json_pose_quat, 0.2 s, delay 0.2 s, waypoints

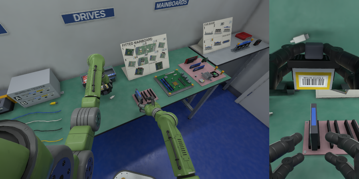R 551 38 928, 70 50 -51, 59 -81 1, 34, tips 18 -25 147, 18 25 147, -18 25 147, -18 -25 146. L 579 321 945, 2 1 -100, -59 81 0, 21, tips 19 18 146, 18 -19 146, -18 -43 146, -18 42 147. Base. Camera 109 16 1576, 63 13 -76, 20 -98 0
{"right": {"position": [0.551, 0.038, 0.928], "rotation": [0.151, -0.825, -0.269, -0.473], "gripper": 0.034, "thumb": [0.018, -0.025, 0.147], "index": [0.018, 0.025, 0.147], "middle": [-0.018, 0.025, 0.147], "ring": [-0.018, -0.025, 0.146]}, "left": {"position": [0.579, 0.321, 0.945], "rotation": [0.010, -0.309, 0.951, 0.003], "gripper": 0.021, "thumb": [0.019, 0.018, 0.146], "index": [0.018, -0.019, 0.146], "middle": [-0.018, -0.043, 0.146], "ring": [-0.018, 0.042, 0.147]}, "base": [0.000, 0.000, 0.000]}

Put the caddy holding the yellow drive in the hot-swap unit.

{"right": {"position": [0.550, 0.038, 0.928]}, "left": {"position": [0.580, 0.322, 0.945], "rotation": [0.010, -0.311, 0.950, 0.007], "gripper": 0.006, "thumb": [0.019, -0.010, 0.132], "index": [0.018, 0.023, 0.121], "middle": [-0.018, 0.004, 0.132], "ring": [-0.018, -0.004, 0.131]}}
